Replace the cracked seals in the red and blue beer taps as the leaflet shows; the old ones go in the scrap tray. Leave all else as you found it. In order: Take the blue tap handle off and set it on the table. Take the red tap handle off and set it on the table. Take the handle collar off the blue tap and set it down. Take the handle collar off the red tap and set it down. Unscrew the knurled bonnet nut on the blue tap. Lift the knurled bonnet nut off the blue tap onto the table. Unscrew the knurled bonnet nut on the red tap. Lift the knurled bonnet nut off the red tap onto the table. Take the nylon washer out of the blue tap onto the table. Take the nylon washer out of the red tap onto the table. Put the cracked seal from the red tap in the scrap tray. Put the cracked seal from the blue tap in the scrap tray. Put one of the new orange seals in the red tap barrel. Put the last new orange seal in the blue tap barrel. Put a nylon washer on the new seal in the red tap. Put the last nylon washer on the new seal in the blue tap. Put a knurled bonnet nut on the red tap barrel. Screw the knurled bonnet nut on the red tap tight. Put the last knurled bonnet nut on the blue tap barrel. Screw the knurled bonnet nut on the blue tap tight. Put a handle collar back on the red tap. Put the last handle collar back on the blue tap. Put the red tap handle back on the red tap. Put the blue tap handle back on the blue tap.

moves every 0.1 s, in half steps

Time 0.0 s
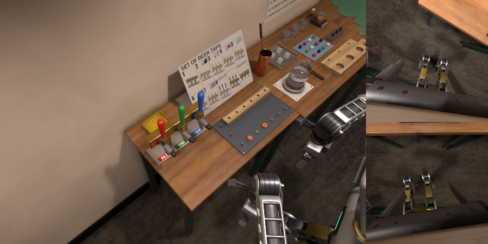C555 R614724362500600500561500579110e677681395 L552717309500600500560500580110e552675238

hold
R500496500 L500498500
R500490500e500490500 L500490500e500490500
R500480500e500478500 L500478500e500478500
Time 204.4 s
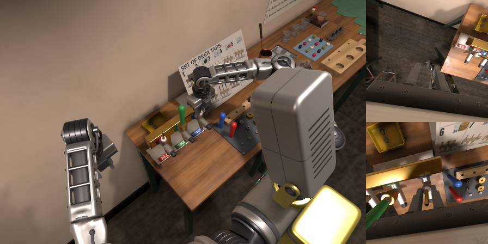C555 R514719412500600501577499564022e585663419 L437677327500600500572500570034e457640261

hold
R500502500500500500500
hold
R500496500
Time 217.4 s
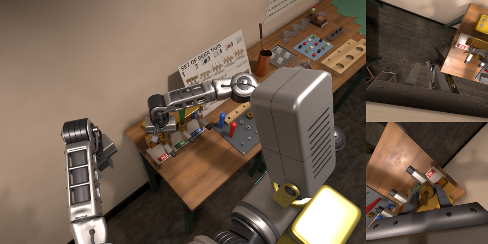C555 R475719380500600500401500485041e546657391 L437677328500600500572500570034e457640261

R500500500500396500500
R500500500500390500500
R500500500500390500500
R500500500500390500500
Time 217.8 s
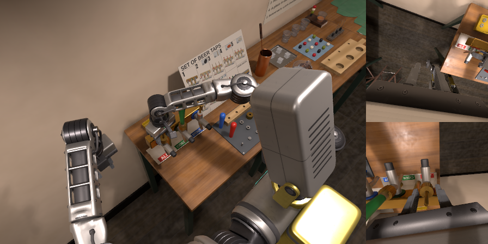C555 R475719380500600500441500419041e546659392 L437677328500600500572500570034e457640261

R500500500500390500500
R500502500500390500500
R500502500500388500500
R500500500500388500500
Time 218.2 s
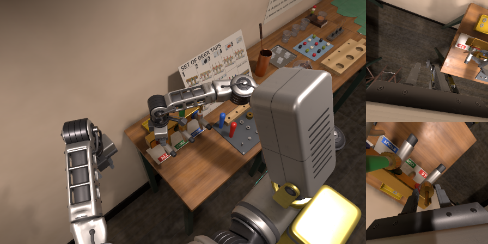C555 R475719380500600500519500402041e546660392 L437677328500600500572500570034e457640261

R500500500500390500500
R500500500500390500500
R500500500500388500500
R500500500500388500500
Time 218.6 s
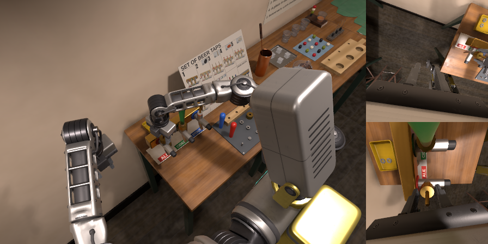C555 R475719380500600500579500438041e546662393 L437677328500600500572500570034e457640261

R500500500500390500500
R500500500500390500500
R500500500500390500500
R500500500500388500500
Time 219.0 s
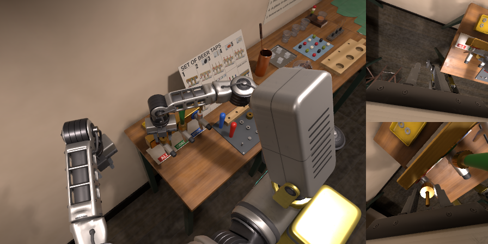C555 R475719380500600500597500525041e546663393 L437677328500600500572500570034e457640261

R500500500500388500500
R500500500500390500500
R500500500500390500500
R500500500500388500500
